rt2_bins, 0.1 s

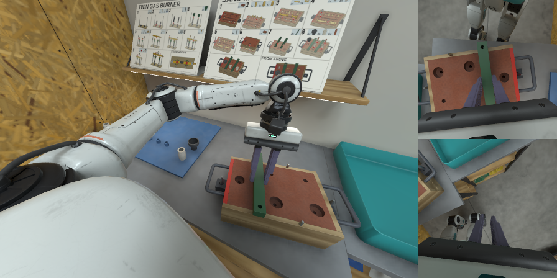R 330 -300 198, 0 1 -100, -26 -97 -1, 20. L 426 137 123, -19 -11 -98, -50 87 0, 28. Base. Head 45 38. Camera 132 61 478, 56 55 -61, 70 -71 0

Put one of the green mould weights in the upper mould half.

0 128 128 128 128 128 128 215 128 128 126 128 128 128 255 128 128 128 128 128
